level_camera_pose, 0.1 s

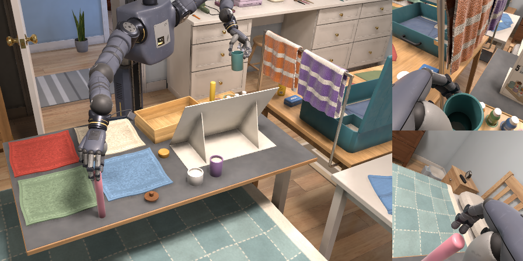R -285 821 1041, -2 96 -27, -7 -27 -96, 48, tips 15 16 124, 24 78 126, 7 79 126, -10 40 66, -22 39 59. L 229 764 1926, -20 76 -61, -97 -5 25, 53, tips 14 -11 124, 23 -78 125, 6 -80 126, -10 -43 56, -22 -42 50. Base. Camera 1004, 2 53 85, 100 -3 0
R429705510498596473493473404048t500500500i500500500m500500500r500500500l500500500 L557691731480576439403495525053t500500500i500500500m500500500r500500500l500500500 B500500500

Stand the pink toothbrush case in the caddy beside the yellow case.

R429707510498596473493473404048 L557691731480576439403495525038t502473496i499515497m500513497l501501501
